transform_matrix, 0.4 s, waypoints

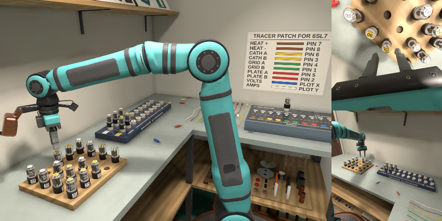R 725 -5 117, 0 0 -100, -63 78 0, 42. Base. Camera 227 745 514, 11 -94 -33, -99 -11 -2
matrix: -0.776 -0.630 -0.001 0.725 -0.630 0.776 -0.004 -0.005 0.003 -0.003 -1.000 0.117; gripper: 0.042
base: 0.000 0.000 0.000

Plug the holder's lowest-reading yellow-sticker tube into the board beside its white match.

matrix: -0.776 -0.631 0.000 0.726 -0.631 0.776 -0.002 -0.006 0.001 -0.001 -1.000 0.061
